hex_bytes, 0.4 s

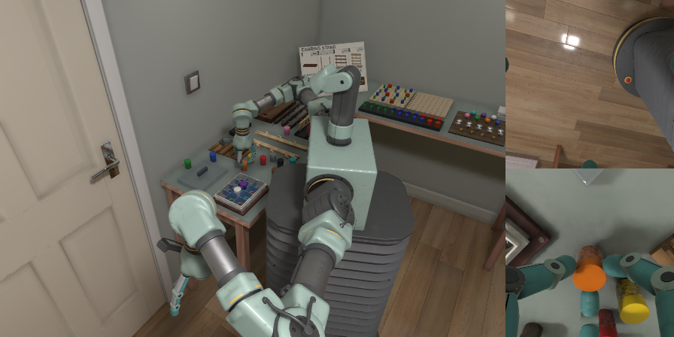R -57 922 1291, 0 100 0, 29 0 96, 28, tips 0 -22 146, 19 11 146, -19 11 146. L -119 700 487, 0 100 0, -18 0 98, 142, tips 0 82 147, 71 -41 147, -71 -41 147. Base. Camera 966, -1 60 80, 100 2 0

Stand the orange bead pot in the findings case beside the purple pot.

8027F77AB8007FE7F2EDA8008597E27A27CF7D88727C07CF800800800800800800000800800800800800800800800800800800800
